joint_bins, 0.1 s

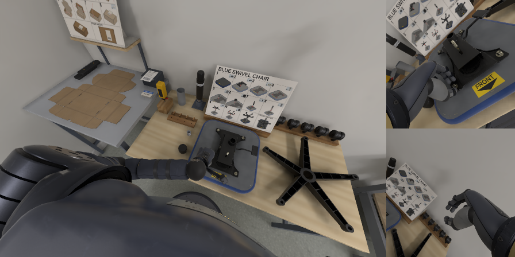R joints 65 86 -36 110 94 -61 6, 510 -385 533, 32 11 -94, 88 32 34, 17, tips 15 31 124, 23 62 125, 6 63 125, -10 40 66, -21 39 60. L joints 12 26 -68 121 -15 -83 66, 350 33 79, 4 -1 -100, -99 10 -4, 16, tips 15 -31 124, 24 -62 125, 7 -63 125, -10 -40 66, -22 -39 59. Torso joints 729. Base. Head 21 57. Camera 116 25 728, 51 20 -84, 36 -93 0

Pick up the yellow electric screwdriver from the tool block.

128 128 128 128 128 128 128 45 128 128 128 128 128 128 128 128 128 128 128 128 128 128 128 128 128 128 128 128 128 128 44 128 128 128 128 128 128 128 128 128 128 128 128 128 128 128 128 128 128 128 128 128
